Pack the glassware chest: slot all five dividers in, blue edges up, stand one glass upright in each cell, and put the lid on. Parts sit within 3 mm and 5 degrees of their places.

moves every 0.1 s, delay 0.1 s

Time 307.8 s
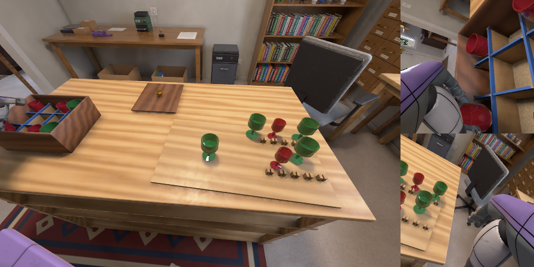C548 R600542261500600500535500594096t515488623i521606624m504606625r487607622e604512166 L325592345457586474552500415021t515478624i515429625m506455563r489457555e377532266 E520548

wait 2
L500500500
hold
L500500499
hold
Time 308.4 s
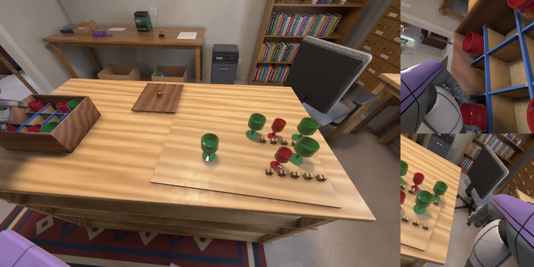C548 R600542261500600500535500594096t515488623i521606624m504606625r487607622e605512166 L325593345457586474552500415021t515478624i515429625m506455563r489457555e377532266 E520548

hold
L499500500
hold
L500500500t500490498i502510498
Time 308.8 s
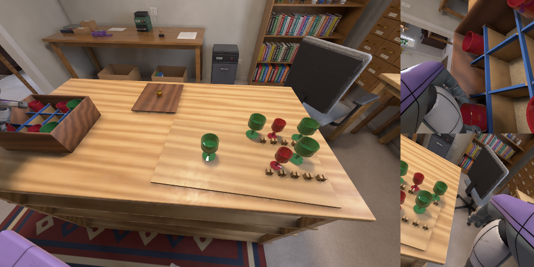C548 R600542261500600500535500594096t515488623i521606624m504606625r487607622e604512166 L325593345457586474552500415021t515478624i515429625m506455563r489457555e377532266 E520548

Lt500497500i501503500
Lt500501500i500499500
Lt500501500i499499500
Lt500501500i499498500
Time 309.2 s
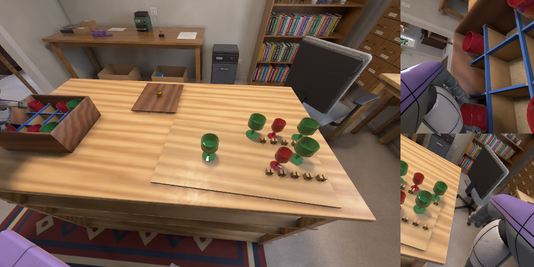C548 R600542261500600500535500594096t515488623i521606624m504606625r487607622e604512166 L325593345457586474552500415024t515480625i515427626m506455563r489457555e377532266 E520548

Lt500502500i500498500
Lt500502500i500498500
hold
Lm500501505r500502504
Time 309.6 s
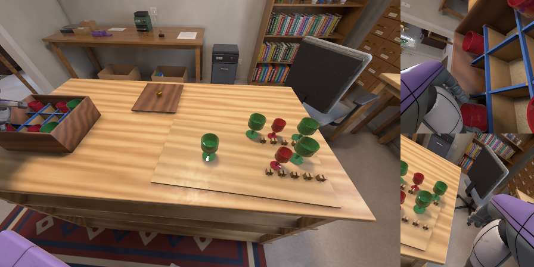C548 R600542261500600500535500594096t515488623i521606624m504606625r487607622e604512166 L325593345457586474552500415026t514482625i515425626m506455563r489457555e377532266 E520548

Lm500500506r500501505
Lm500500507r500501505
Lm500500506r501501506
Lm500501505
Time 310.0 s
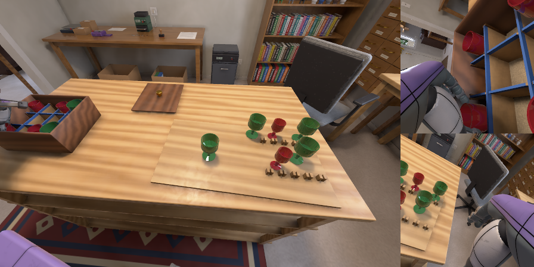C548 R600542261500600500535500594096t515488623i521606624m504606625r487607622e604512166 L325593345457586474552500415027t514482625i515425626m506456570r489458561e377532266 E520548

Lm500500502r501501504
Lm500500502r500501502
L500499500
L502494501
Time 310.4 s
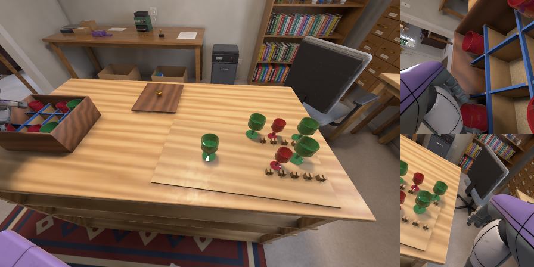C548 R600542261500600500535500594096t515488623i521606624m504606625r487607622e604512166 L325593345457586474552500415027t514482625i515424626m506456574r490460566e377532266 E520548

L503488502e501503497
L502480501
L499475500
L498477499
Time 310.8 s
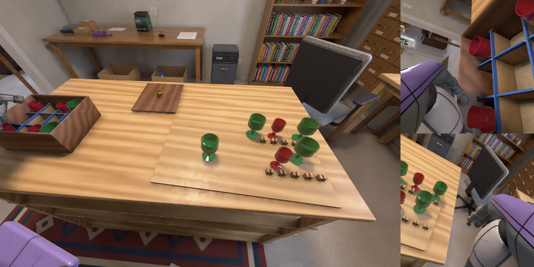C548 R600542261500600500535500594096t515488623i521606624m504606625r487607622e604512166 L326585346457586474552500415027t514482625i515424626m506456574r490460566e376533265 E520548

L498483498
L499491499
L499497500
hold
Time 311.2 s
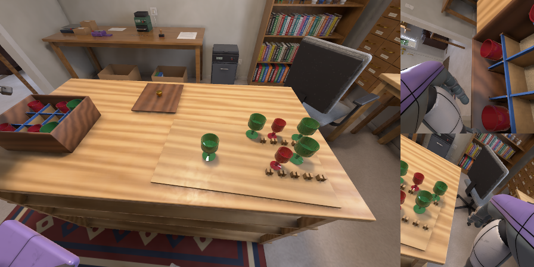C548 R600542261500600500535500594096t515488623i521606624m504606625r487607622e604512166 L325580345457586474552500415027t514482625i515424626m506456574r490460566e376533264 E520548

hold
L510500500t500502500i500498500
L522500500501501498500t500508500i500492500
L538499501502502497500t500511500i500489500
L550499502503502496500
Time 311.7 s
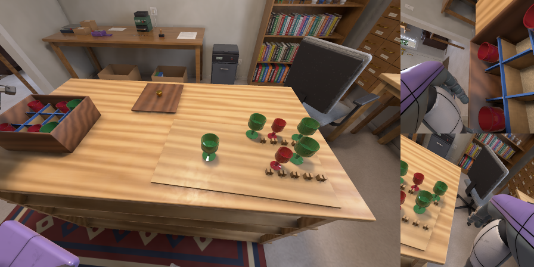C548 R600542261500600500535500594096t515488623i521606624m504606625r487607622e605512166 L331581345458587475551500414033t514486625i515420626m506456574r490460566e376533261 E520548

L562499502503503494500t501505500e499505492
L568500502503503493500e499505495
L572499502503503493500e500502499
L571500502503503493500e501499505
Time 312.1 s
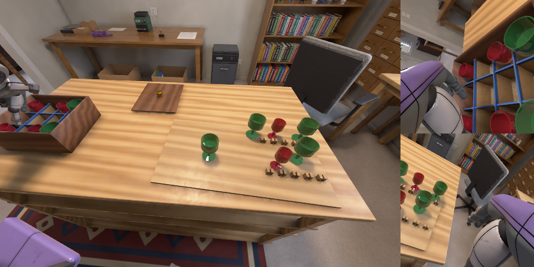C548 R600542261500600500535500594096t515488623i521606624m504606625r487607622e605512166 L358580346464591481548501412043t515493625i515413626m506456574r490460566e375534259 E520548

L571499502503503493500e502498510
L572500502503503493500e504497516
L572500502503504493500e505495521
L573499503502504492500e507493526
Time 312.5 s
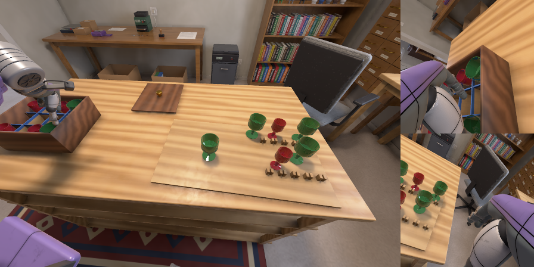C548 R600542261500600500535500594096t515488623i521606624m504606625r487607622e605512166 L388580347472595488544501410044t515494625i515413626m506456574r490460566e376533265 E520548

L570500502502503493500
L571499503503503493500
L570500502502504493500
L571500502502504493500
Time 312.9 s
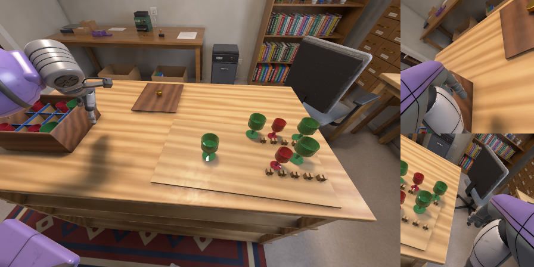C548 R600542261500600500535500594096t515488623i521606624m504606625r487607622e605512166 L418580348480598493539501408044t515494625i515413626m506456574r490460566e382529279 E520548

L571499502503503493500e525487542
L570500502503503493500e530486543
L571499503502504492500e535487541
L572500502502504492500e539491540
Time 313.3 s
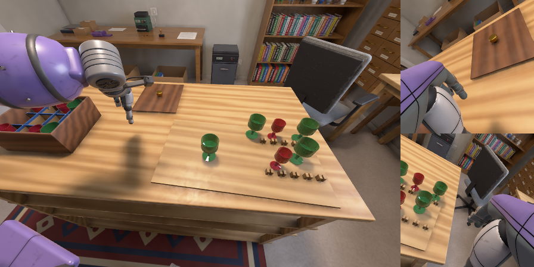C548 R600543261500600500535500594096t515488623i521606624m504606625r487607622e605512166 L444580349488599497535501406044t515494625i515413626m506456574r490460566e391526292 E520548

L571498503502503492500e543492538
L570500502502503493500e547494535
L569500502502504493500e549498531
L570500502503504493500e551498527
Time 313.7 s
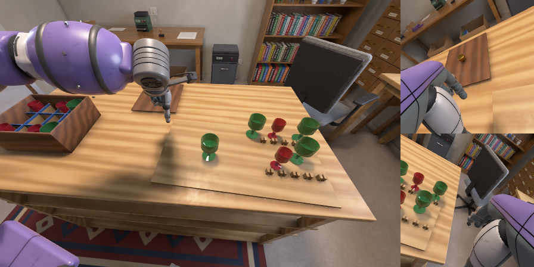C548 R600542261500600500535500594096t515488623i521606624m504606625r487607622e604512166 L477580349500600500530500405044t515494625i515413626m506456574r490460566e414522311 E520548

L571500502502504492500e552500523
L572498503502503492500e553500519
L571501502502503493500e554503515
L571500502503504493500e556505511
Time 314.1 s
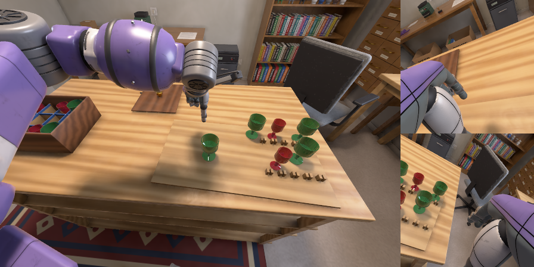C548 R600543261500600500535500594096t515488623i521606624m504606625r487607622e605512166 L508580350510599502525500403044t515494625i515413626m506456574r490460566e437522320 E520548

L569499503503504492500e553506506
L570500503502504492500e554506502
L563500503501503493500
L555502502502503494500
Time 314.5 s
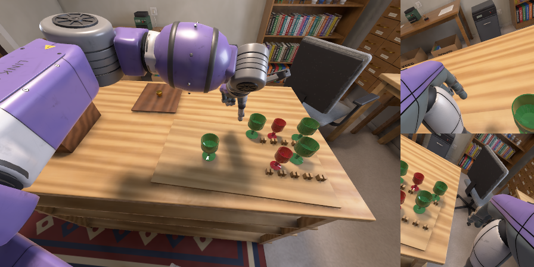C548 R600543261500600500535500594096t515488623i521606624m504606625r487607622e605512166 L534580351519598504521500402044t515494625i515413626m506456574r490460566e454524321 E520548

L536506501502502496500
L519508501501501497500
L507507502
hold
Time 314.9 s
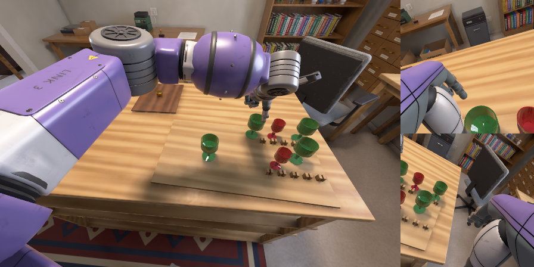C548 R600543261500600500535500594096t515488623i521606624m504606625r487607622e604512166 L551582351525597505518500402044t515494625i515413626m506456574r490460566e468528319 E520548

hold
hold
L499509500
L499517501
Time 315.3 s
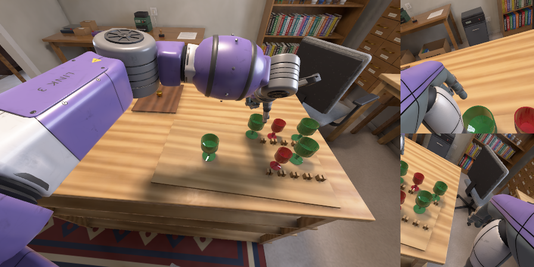C548 R600543261500600500535500594096t515488623i521606624m504606625r487607622e604512166 L552583352526596505518500402044t515494625i515413626m506456574r490460566e468529319 E520548

L499521501e502508500
L500517500
L500510499
L500504500
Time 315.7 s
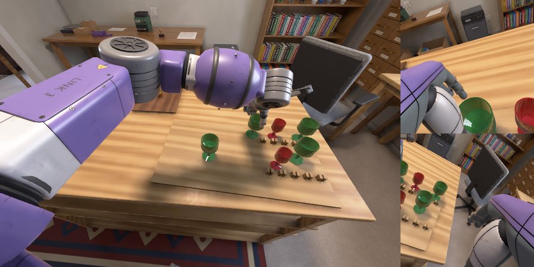C548 R600543261500600500535500594096t515488623i521606624m504606625r487607622e604512166 L551590352526597505518500402044t515494625i515413626m506456574r490460566e469532319 E520548

hold
L500500500
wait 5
Lt500495500i501504500
hold
Li500504500
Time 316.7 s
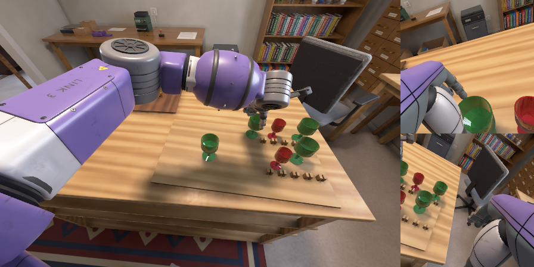C548 R600543261500600500535500594096t515488623i521606624m504606625r487607622e605512166 L551591352526597505518500402041t515491625i515415626m506456574r490460566e469532319 E520548

Lt500497500i500504500
Lt500497500i500505500
Lt500497500
Lt500501500i500501500
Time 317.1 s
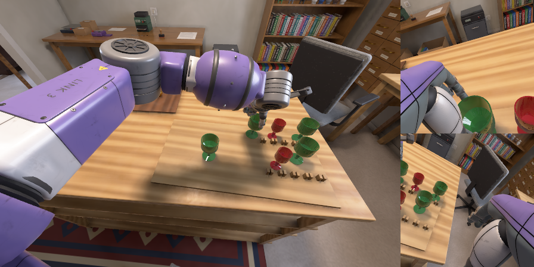C548 R600543261500600500535500594096t515488623i521606624m504606625r487607622e605512166 L551591352526597505518500402035t515488625i515419626m506456574r490460566e469532319 E520548

Lt500495499i500505499m500500499r500500499
Lt501490499i501510499m500500497r500500497
Lt501487499i501512499
L500494500m500500497r500500497
L500486499t501486498i501514498m500500497r500500497
L501472500m500500497
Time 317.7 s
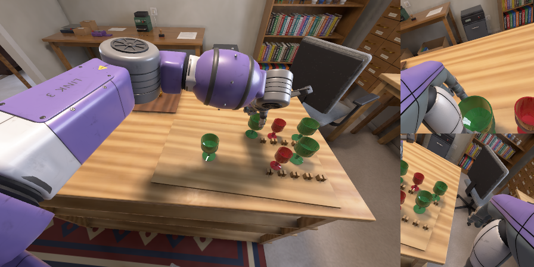C548 R600543261500600500535500594096t515488623i521606624m504606625r487607622e604512166 L551589352526597505518500402033t515487624i515421626m506456571r490460562e469532319 E520548

L500459500m500500497r500500497e499477500
L500448500e497470499
L500444500m500500497r500499497e499471498
L489449500e489474499
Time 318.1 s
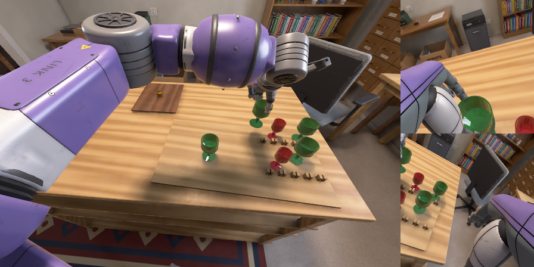C548 R600542261500600500535500594096t515488623i521606624m504606625r487607622e605512166 L552568351526596505518500402033t515487624i515422625m506456567r490460558e468520319 E520548

L468460501500498501500m500500497r500499498e471480502
L449476502500496500500e454488503
L437490502500495500500e442494501
L432498502500495500500m500499498r500498499e439500498
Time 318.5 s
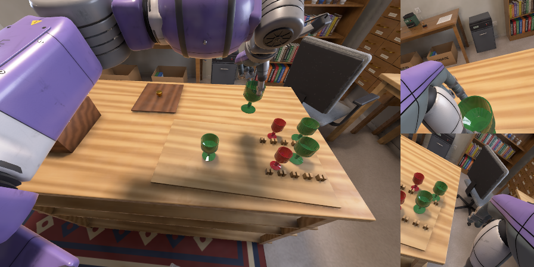C548 R600543261500600500535500594096t515488623i521606624m504606625r487607622e605512166 L534557352526596507522501402033t515487624i515422625m506456564r490459557e451514320 E520548

L429502502499495501500e436504493
L431501502499495500500e439505488
L429502502499495500500e438506482
L430500502500495500500e441506477
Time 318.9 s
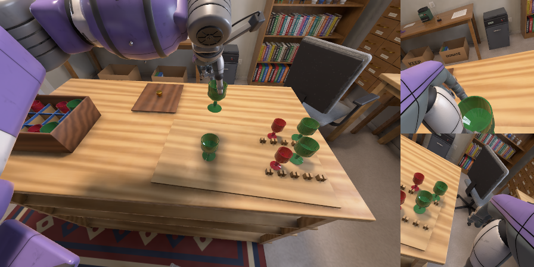C548 R600543261500600500535500594096t515488623i521606624m504606625r487607622e604512166 L504557353526596508529500404033t515487624i515422625m506455562r490457556e424517315 E520548

L431501501500495501500e443507472
L432500501500495501500e447509468
L430501502499495501500e449510463
L431500502499495500500
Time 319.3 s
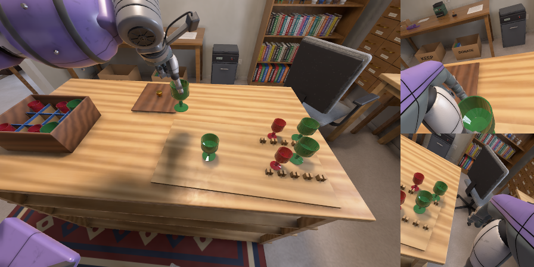C548 R600543261500600500535500594096t515488623i521606624m504606625r487607622e604512166 L475557354524597510536501407033t515487624i515422625m506455562r490457556e401520302 E520548

L431500502500495500500
L431500502500494500500
L431500502500494501500
L430500502500495501500
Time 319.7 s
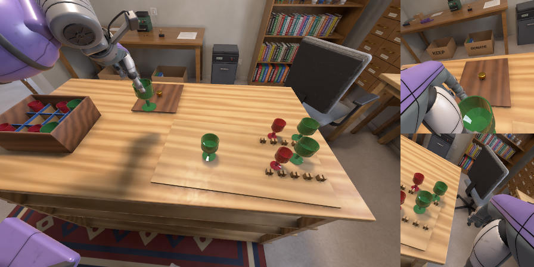C548 R600543261500600500535500594096t515488623i521606624m504606625r487607622e604512166 L446557355524596512543500410033t515487624i515422625m506455562r490457556e385526283 E520548

L432501502500495500500
L430500502500495500500
L431500502500495500500e487511466
Re501503501 L431500502500495500500e491512471
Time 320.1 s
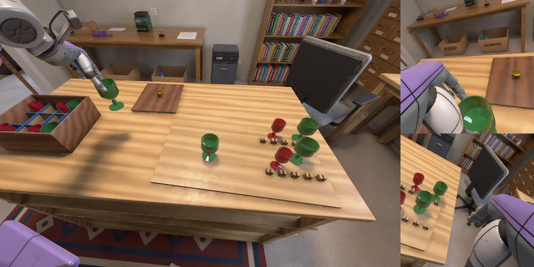C548 R600542261500600500535500594096t515488623i521606624m504606625r487607622e604512166 L417557356523596513549500413033t515487624i515422625m506455562r490457556e377530267 E520548

L431500502500494500500e494510476
L432499502501494501500e496506482
L432501501500495501500
L434501501500495500500
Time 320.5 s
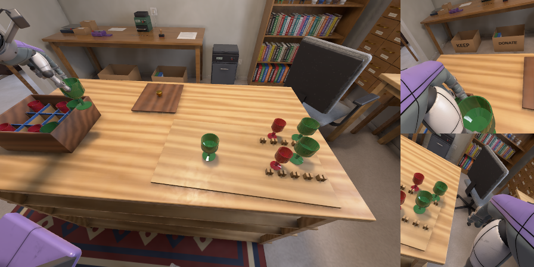C548 R600542261500600500535500594096t515488623i521606624m504606625r487607622e605512166 L388558357522597515556500417033t515487624i515422625m506455562r490457556e375533259 E520548

L441502502500496500500
L457506502500497501500
L476511501500498501500
L491511500
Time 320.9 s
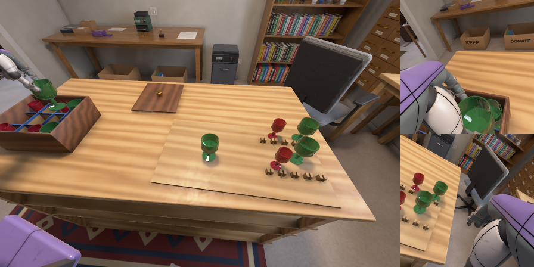C548 R600542261500600500535500594096t515488623i521606624m504606625r487607622e605512166 L370560358521597515559500419033t515487624i515422625m506455562r490457556e375533257 E520548

hold
hold
hold
L500500500
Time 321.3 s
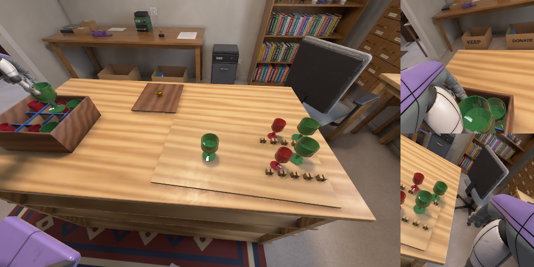C548 R600542261500600500535500594096t515488623i521606624m504606625r487607622e605512166 L369562358521597516560500420033t515487624i515422625m506455562r490457556e375533257 E520548

hold
Lt500486499
L500500501
hold
hold
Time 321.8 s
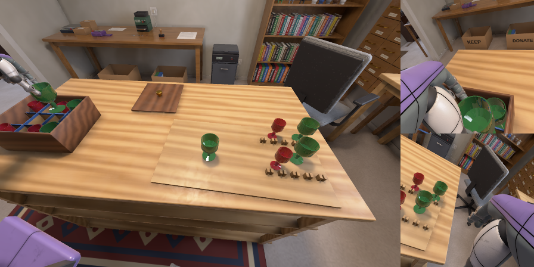C548 R600542261500600500535500594096t515488623i521606624m504606625r487607622e605512166 L369562358521597516560500420033t515487624i515422625m506455562r490457556e375533257 E520548

hold
L500508499501500499500
L500516499502500497500e500506494
L499525499e499506493
